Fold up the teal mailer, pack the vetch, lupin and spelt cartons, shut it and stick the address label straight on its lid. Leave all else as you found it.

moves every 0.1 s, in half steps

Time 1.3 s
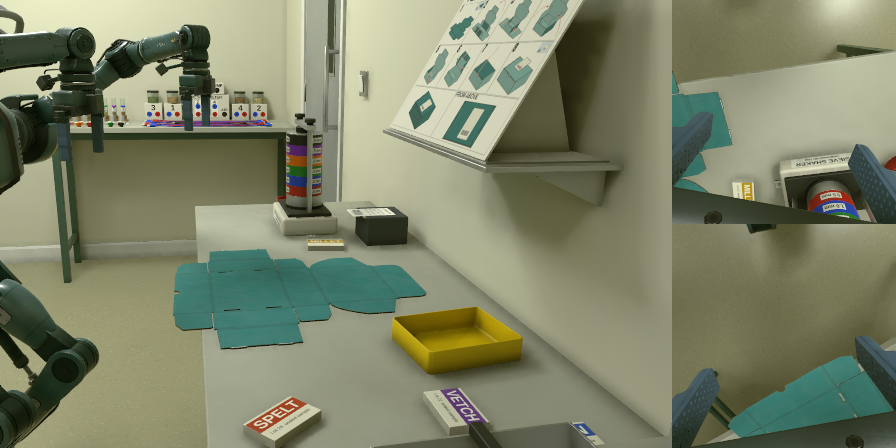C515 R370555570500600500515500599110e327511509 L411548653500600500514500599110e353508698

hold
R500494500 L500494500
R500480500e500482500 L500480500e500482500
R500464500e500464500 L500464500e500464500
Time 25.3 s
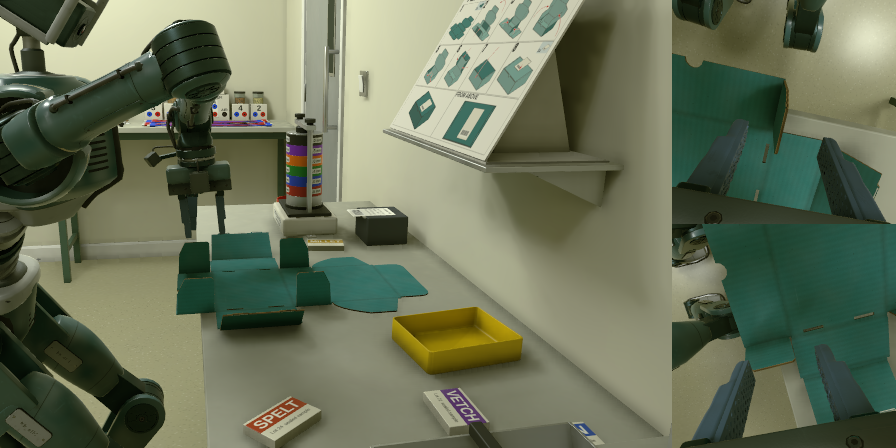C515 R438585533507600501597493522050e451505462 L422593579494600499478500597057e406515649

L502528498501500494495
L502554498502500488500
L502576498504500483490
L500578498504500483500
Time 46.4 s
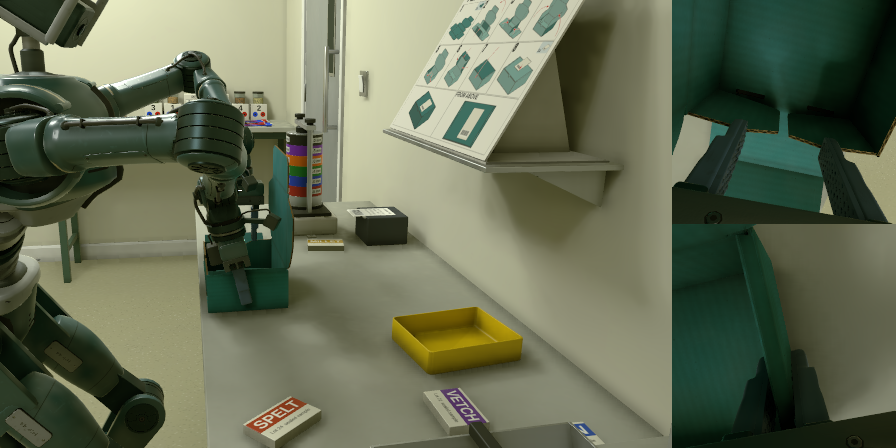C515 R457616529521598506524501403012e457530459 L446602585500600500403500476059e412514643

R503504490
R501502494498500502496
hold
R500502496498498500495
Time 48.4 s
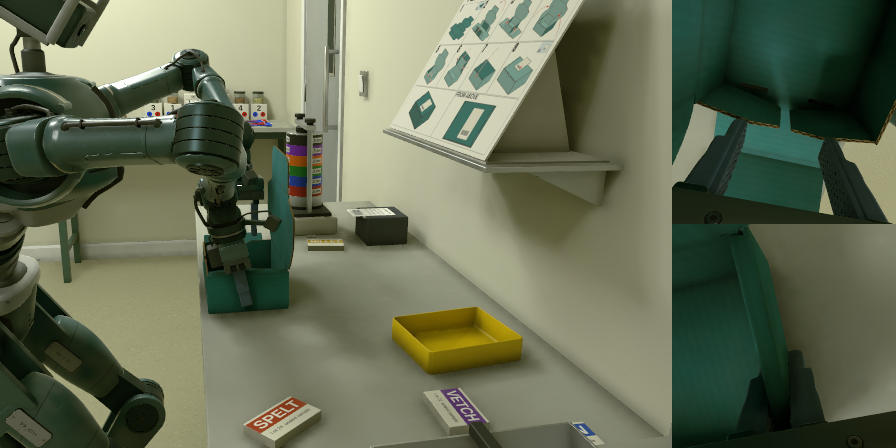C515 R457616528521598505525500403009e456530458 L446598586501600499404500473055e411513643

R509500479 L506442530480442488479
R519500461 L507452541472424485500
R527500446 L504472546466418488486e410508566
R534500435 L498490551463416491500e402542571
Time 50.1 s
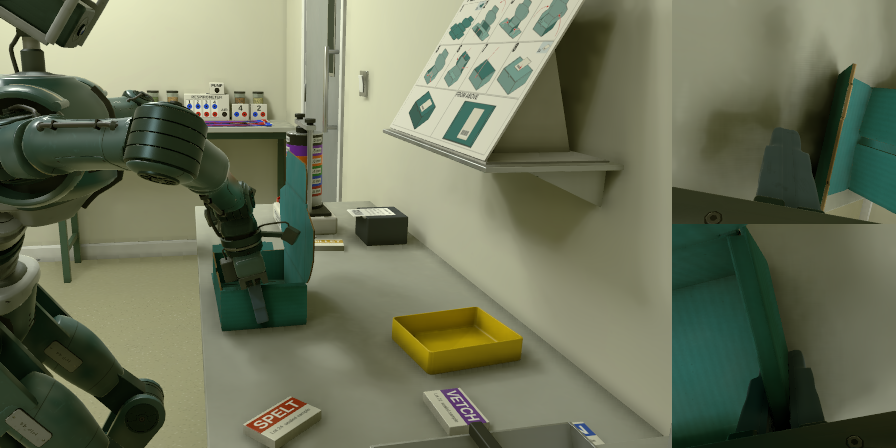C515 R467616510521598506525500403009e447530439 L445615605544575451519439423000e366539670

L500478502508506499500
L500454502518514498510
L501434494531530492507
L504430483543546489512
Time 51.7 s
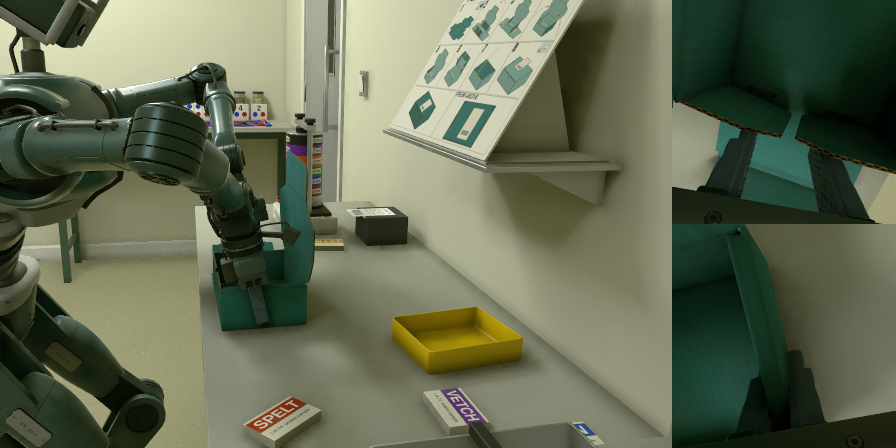C515 R467616510521598506525500403009e448530439 L455609567520598504406520474042e424520629

L500494502498500498500
L490484546488488498491
L481470575473466497500
L478460581463448497486
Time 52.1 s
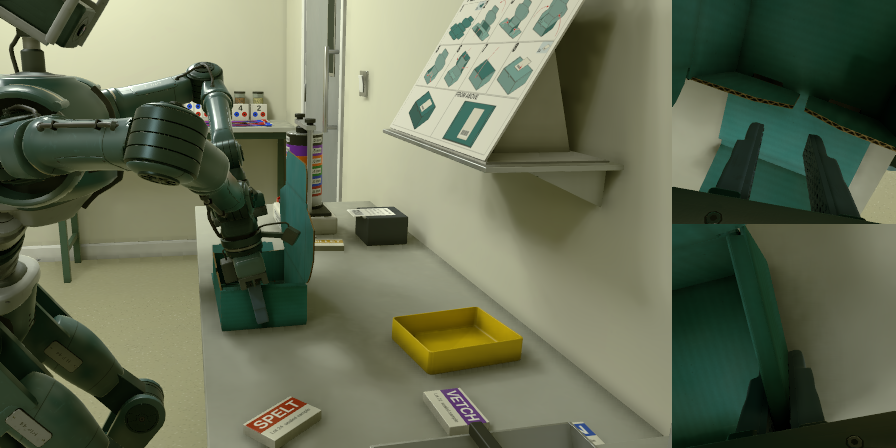C515 R467616510521598506525500403009e447530439 L454606574521598498409519464033e418520638

L480454579455432498500
L481456571454426500491e384514601
L482464565452422504500e383520583
L483476561453424508494e386530569
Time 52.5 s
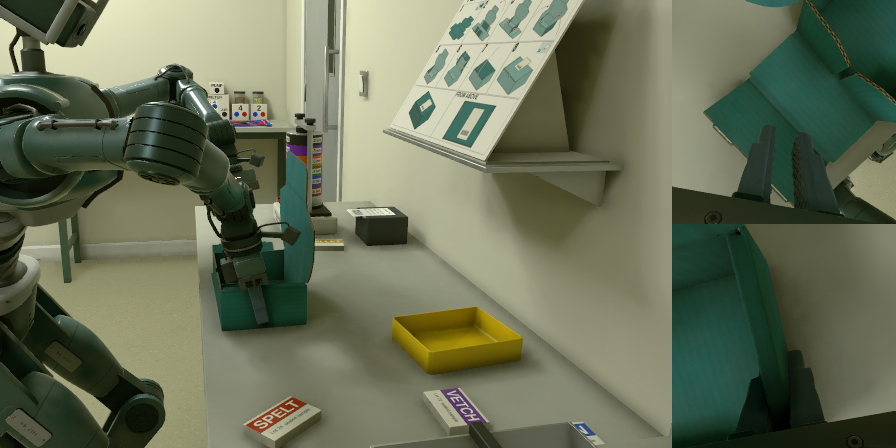C515 R467616510521598506525500403009e448530439 L449597589528594479440500420015e394523660

L485492558451426512500e388540556
L485504558449428514492e391542544
L485514556448428517500
L486524552448432517500
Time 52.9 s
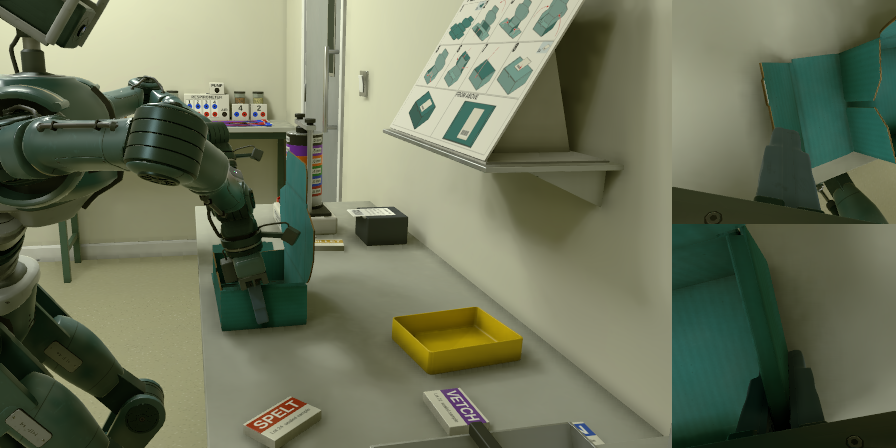C515 R467616510521598506525500403009e447530439 L447596600535587464482468407000e371531669

L492556533455446512500
L497584510467464506500
L502582498478480505500
L501558496486492502500
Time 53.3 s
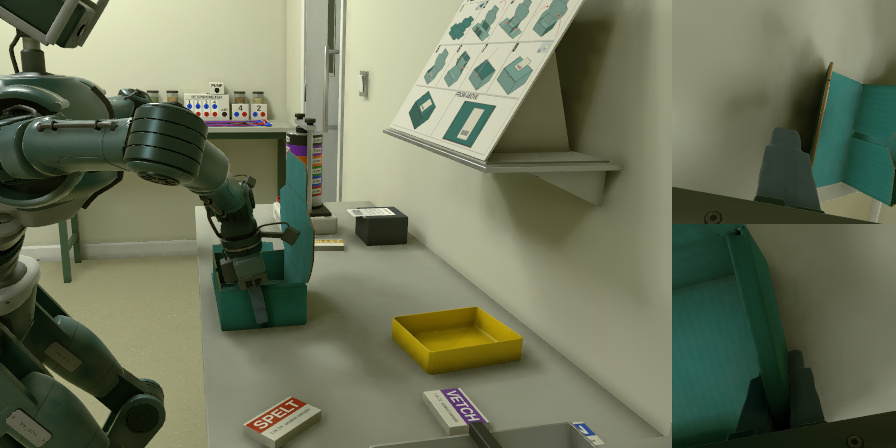C515 R467616510521598506525500403009e447530439 L445611605543576452518441422000e365539671

L500530496
L500510498
hold
hold
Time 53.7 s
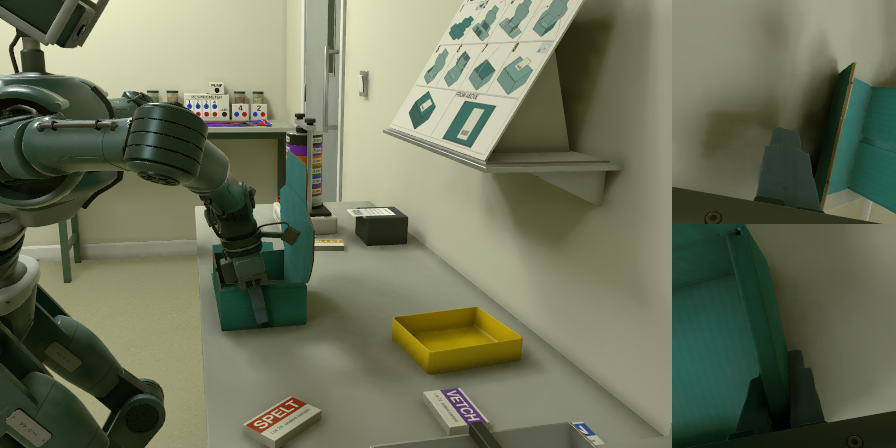C515 R467616510521598506525500403009e447530439 L445615605544575450519439423000e366540670

L506504471496498499500
L515508442494498499500
L517508429
L514500438498500500513
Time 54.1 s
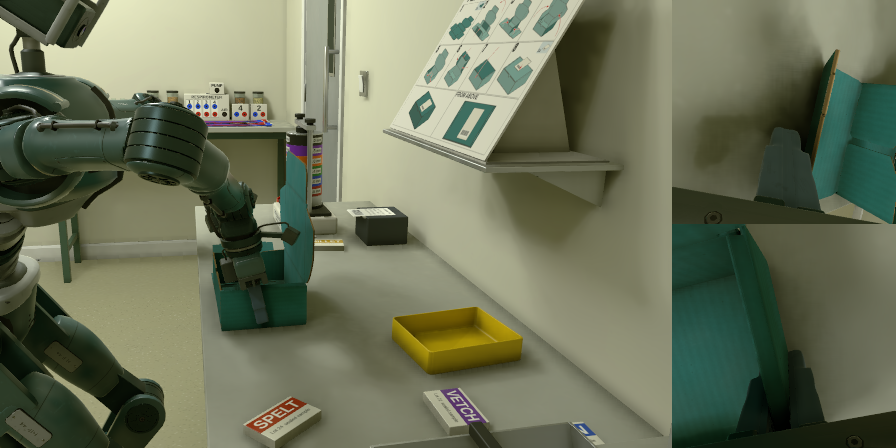C515 R467616510521598506525500403009e448530439 L448616595545574449519437425000e374541669

L509486459496500499500
L505472479496500499527
L504462483494500499500e500482502
L507458475492500497521
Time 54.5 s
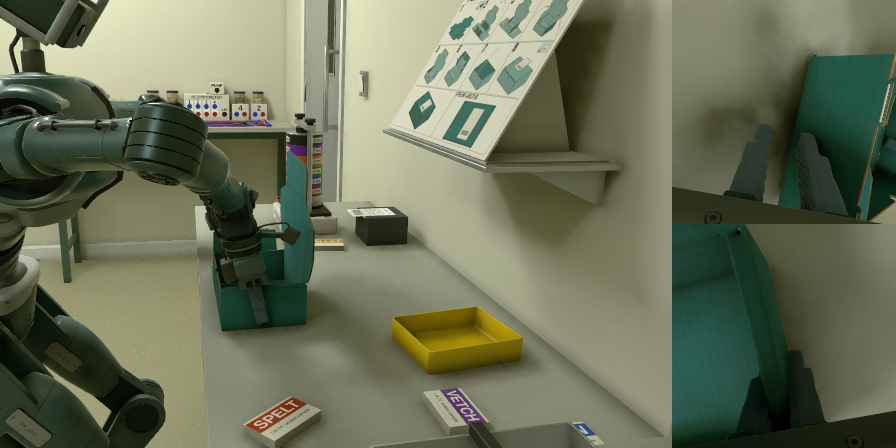C515 R467616510521598506525500403009e447530439 L449611589545572447518434427026e378541668

L508462467490500497500
L509468461490500499511
L511474456494500499500
L513480456498500498506
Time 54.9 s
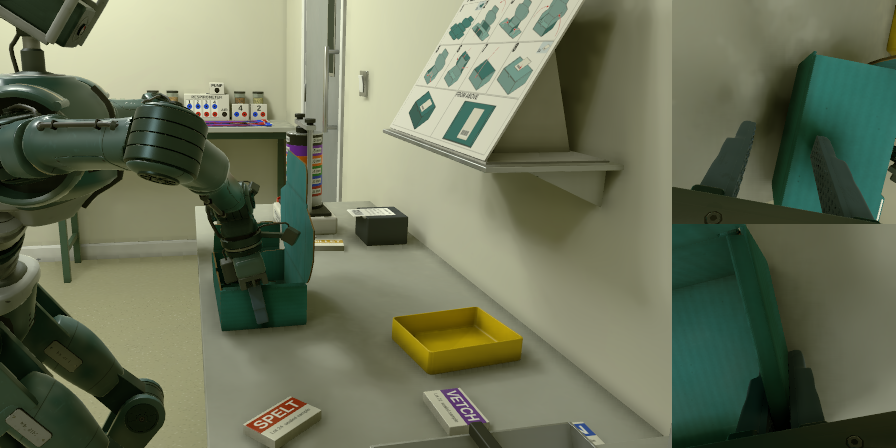C515 R467616510521598506525500403009e448530439 L451604581546568443518430431046e381541667

L512486454
L510490452500500500504e544504482
L510490450502500502500e550504478
L512490452504500501504e549506476
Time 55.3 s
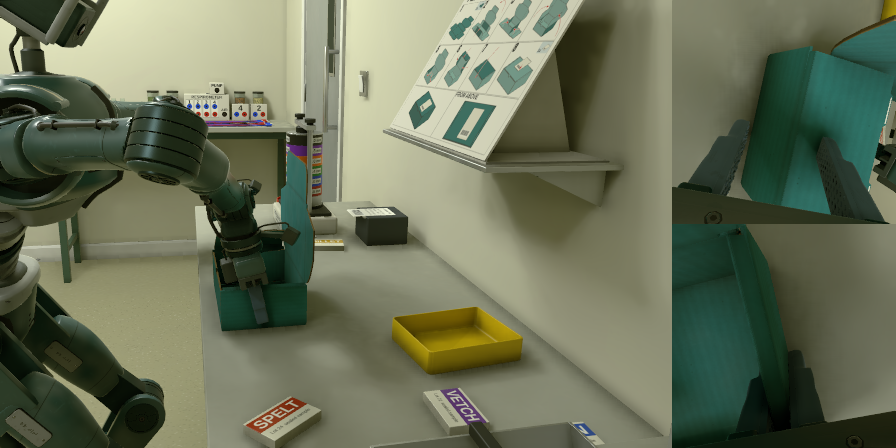C515 R467616510521598505524500403009e448530439 L454601571546568443518430431056e390542664

L511490456504500501500
L509496463506500501504
L508514471512500502500
L507534477519502504493
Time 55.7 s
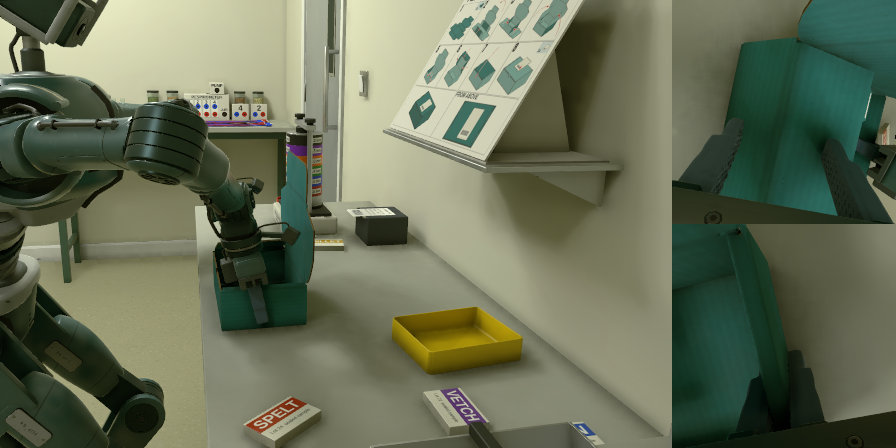C515 R467616510521598505524500403009e448530439 L456601563545572447519434427064e400544658

L503544490525502509500e550498463
L500544496532502512489e553488459
L500538502534502514500e555478453
L500534502536504514495
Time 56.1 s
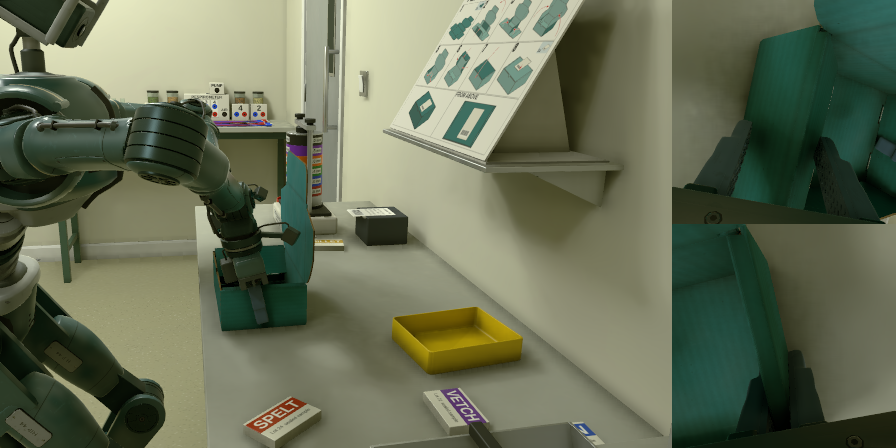C515 R467616510521598505524500403009e448530439 L456609561539584462522452415052e410542650

L500528504538504513500
L499522504536502516500
L499520504536500516500
L499516504536502514495
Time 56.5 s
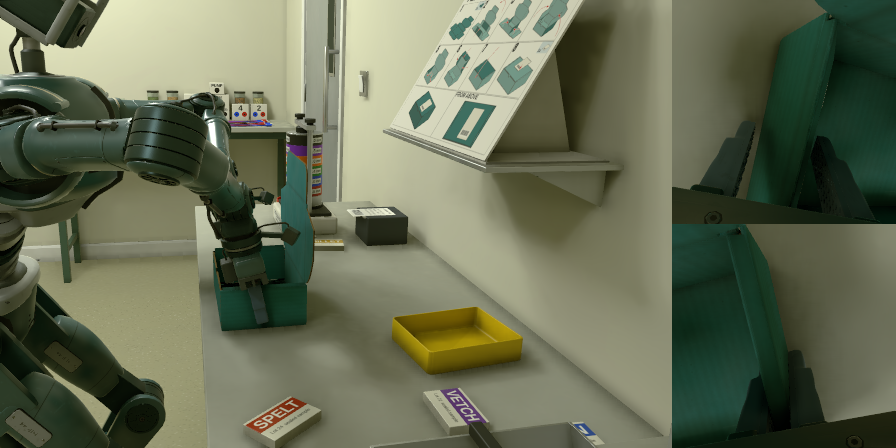C515 R467616510521598505524500403009e448530439 L456614562529595485524478406047e420538639

L500510504536502514500
L500508504532500514488
L499506506519500510500
L498504512508500503484e503490494
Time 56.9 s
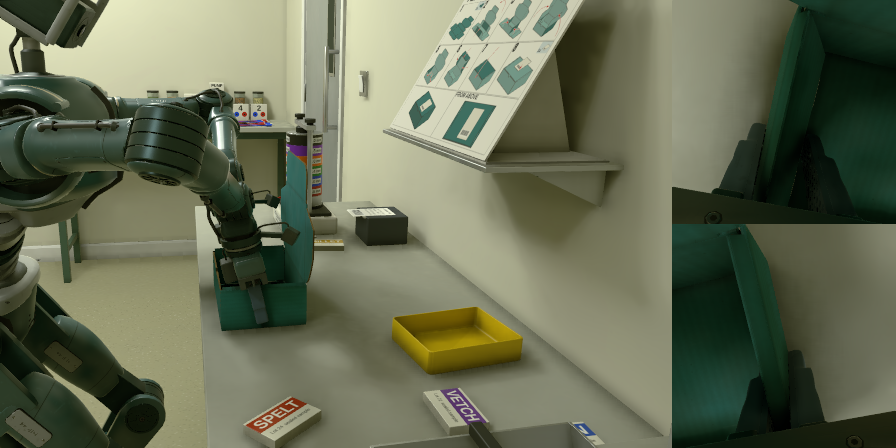C515 R467616510521598506525500403009e448530440 L456615562520598504524499403031e427535628

L496504517
L498502514500500500490
L498502516500500500490
L496502515500500500492
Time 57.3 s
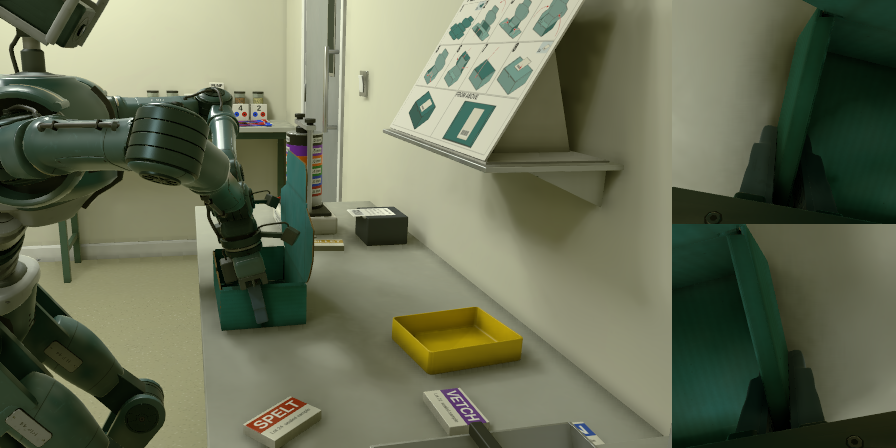C515 R467616511521598506525501403009e448530440 L455615565520598505524500403012e426534629

L498500512
R503502494498502500500 L499500508502500500495
L501500508502500500495
hold
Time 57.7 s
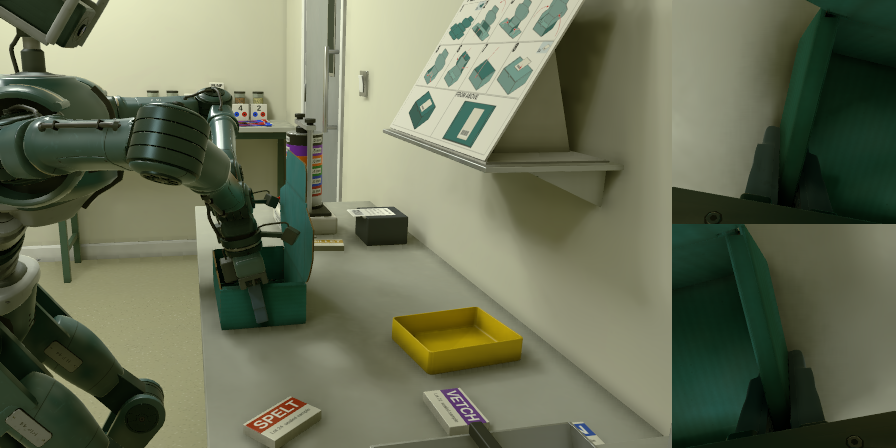C515 R466616511520598506525501403009e448530440 L455616565520598506524501403009e426534630

L499500506
L499498506
L499494506
hold
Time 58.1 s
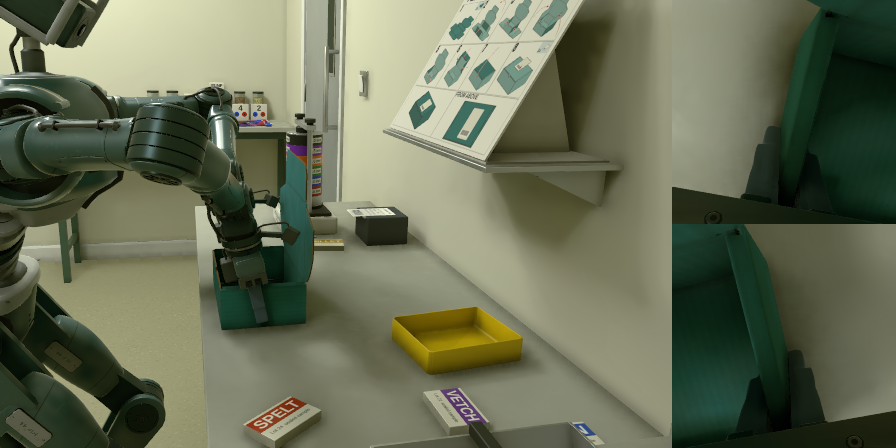C515 R466616511520598506525501403010e448530440 L455615565520598506524502403009e426534629

hold
R503502492
hold
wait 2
L500500504498500498509
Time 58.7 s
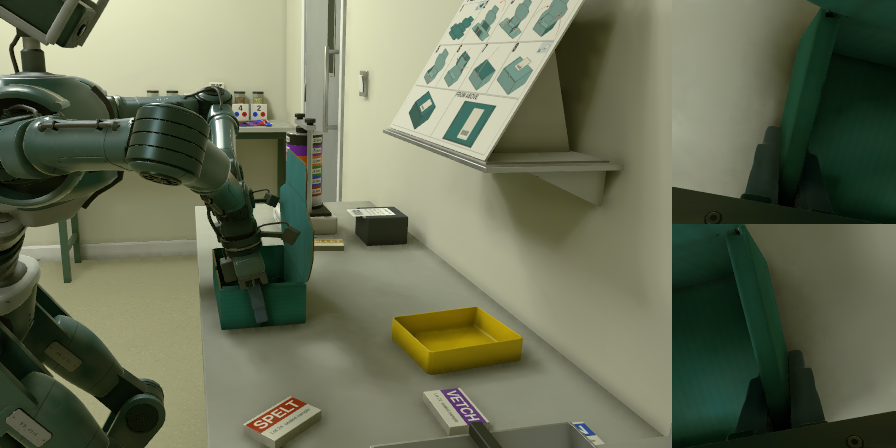C515 R466616511520598506525501403009e448530440 L455615565520598507524502403009e426534629

L500504504
L501506506
L501506506498500500509
hold
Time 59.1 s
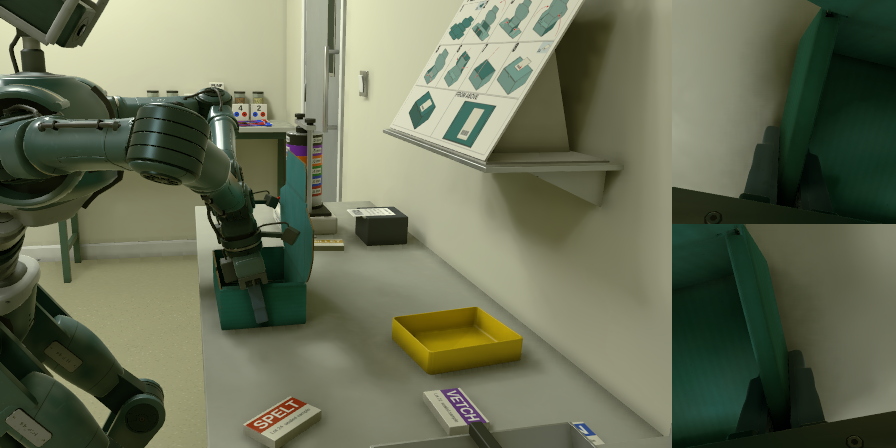C515 R466616511520598506524501403009e448530440 L455616565520598505524500403010e426534630

L499504506
hold
hold
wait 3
R501496496498500500515 L500498504500500500515
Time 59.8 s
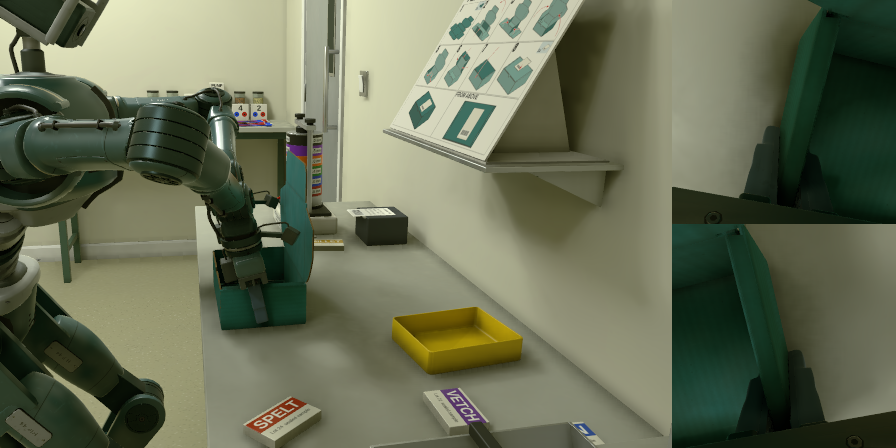C515 R466616511520598506524501403009e448530440 L455616565520598505524500403010e426534630

R502490500498500500514 L500492502500500500514
R500474502 L500476498
R498460502500500502500 L500460498498500502500
R496440500499500504500e489466491 L498440498
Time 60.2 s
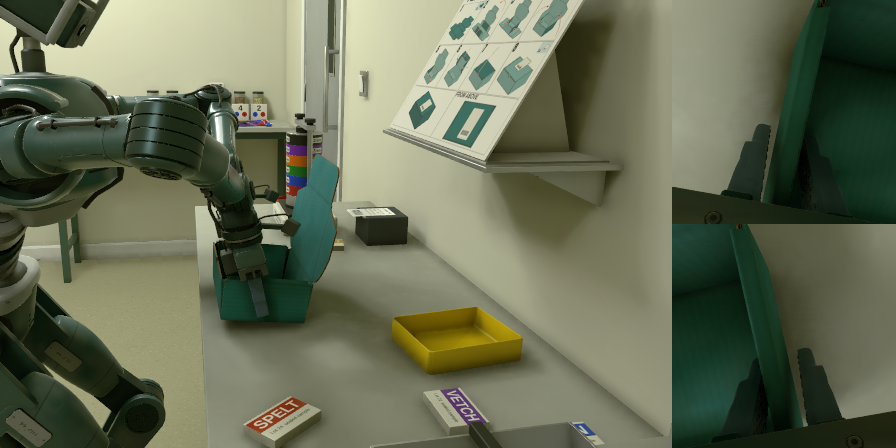C515 R466612511520598505524500403023e447528439 L455611565519598505524500403024e425532630

R496428499499500504497e485456492 L496428499499500504496
R496432499499500504500e487468494 L496434499
R496450499e489480493 L500450498500500502500
R498474500 L500474500500500502500
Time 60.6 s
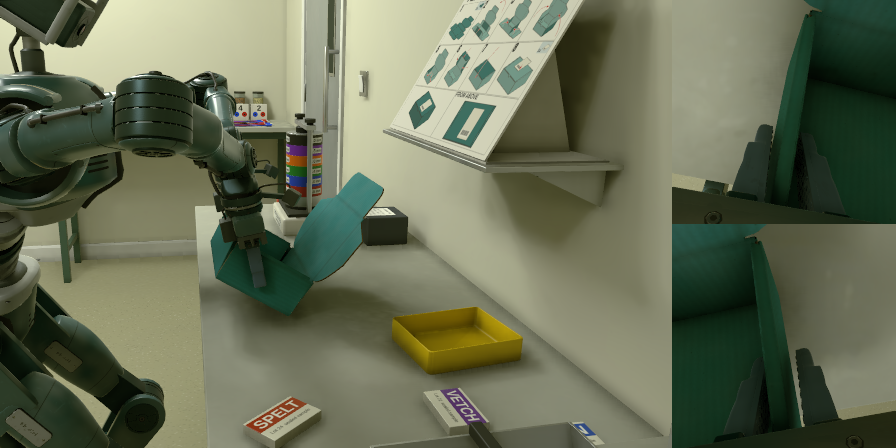C515 R466599511517598504524500403021e445521438 L454598565517598504524500403020e423525632

hold
hold
R502500500500500500479 L500500500500500500480
L500500500
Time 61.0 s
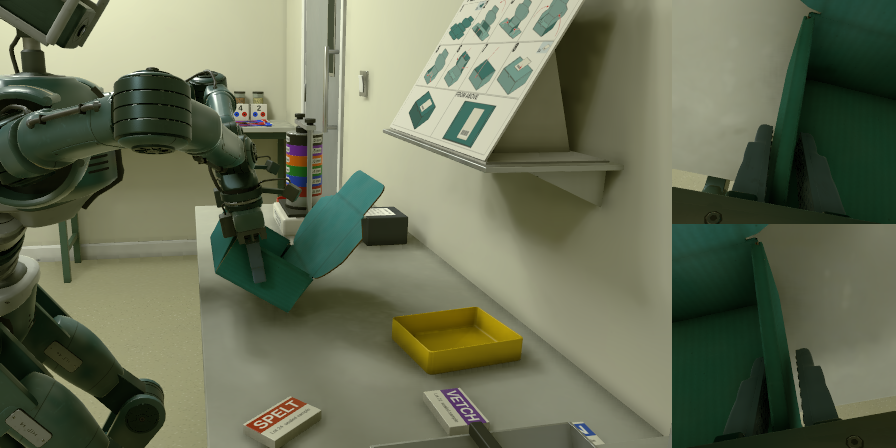C515 R466597511517598504524500403017e444520438 L454597565517598504524500403019e423525632

hold
hold
R498502500 L502502500
R498514500 L502514500
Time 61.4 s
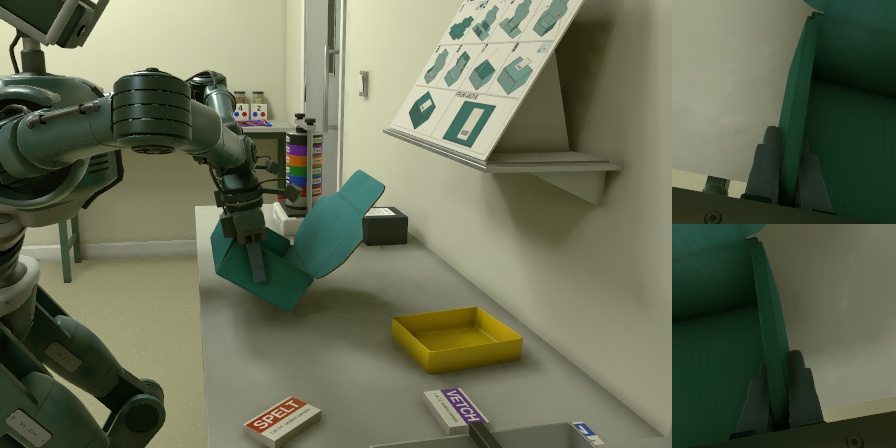C515 R466598511517598504524500403008e444521438 L454597565517599504524500403009e423525632

R498526502 L500526500
R500528502 L500528500
R500520500 L500522498500498500500
R500516500 L502516498
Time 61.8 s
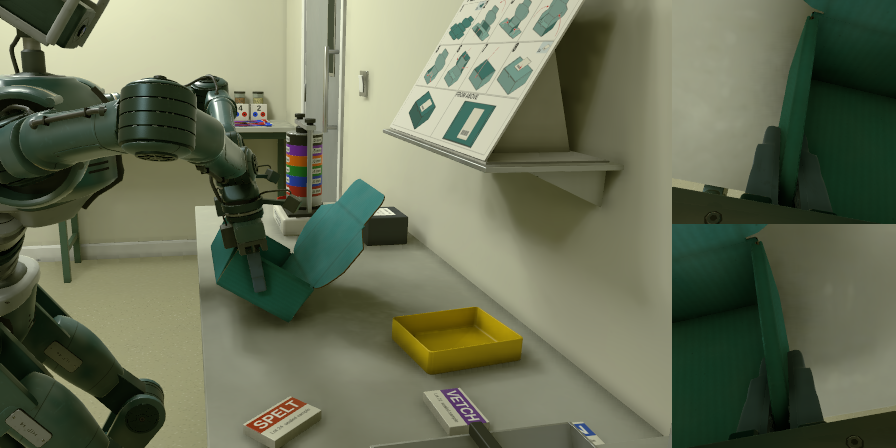C515 R466603511517598504524500403008e445523438 L454602565517599504524500403008e424528632

R498512500 L500512498
L500508500
R498506502
hold
hold
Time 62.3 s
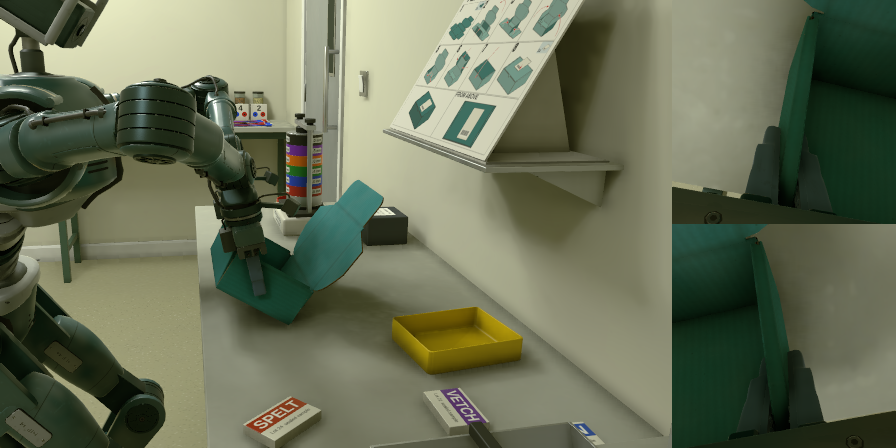C515 R466604511518598505524500403008e446524438 L454603565518598505524500403009e424528632

R498508500498500502509 L500510500498498502509
R496512500 L500514498
R496520500 L498522498500500502509e505504491
R494526501500498500509 L494526499502500500500
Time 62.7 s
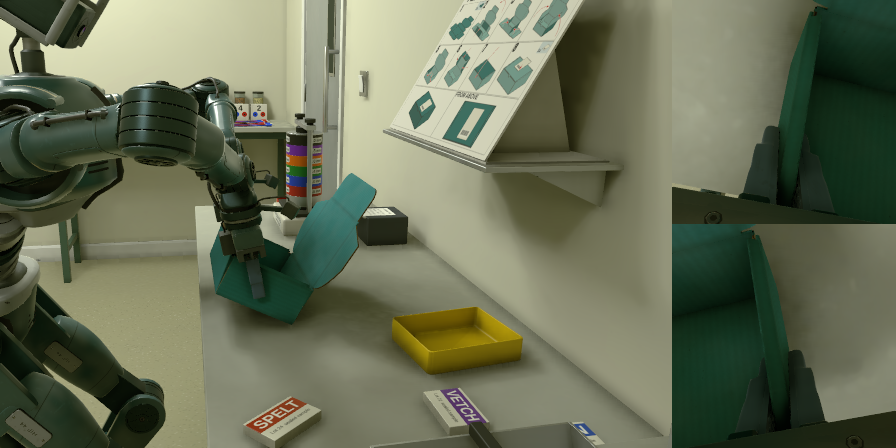C515 R465606511517598504524500403009e446524439 L454605565517598504524500403010e424529631

R492528499 L492528497
R492528497500500498500 L490528497500500498500
R492528499500500496500 L492528497500500496500
R494526499500502496500 L492528497
